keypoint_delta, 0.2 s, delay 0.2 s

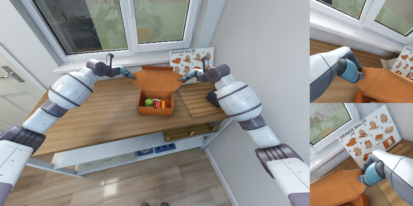R 194 443 628, -78 60 20, 43 27 86, 0, tips 23 50 153, 26 67 155, 8 54 87. L -163 442 655, 80 59 8, 29 -28 -91, 0, tips 22 -50 153, 25 -68 154, 8 -54 89. Base. Head 0 48. Camera 621, 0 74 67, 100 0 0

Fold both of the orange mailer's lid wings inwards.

R473492444531510563541506558t502522491i503479491m500500493 L518491440483509562467507565t503478491i504521491m500500493 B500500500
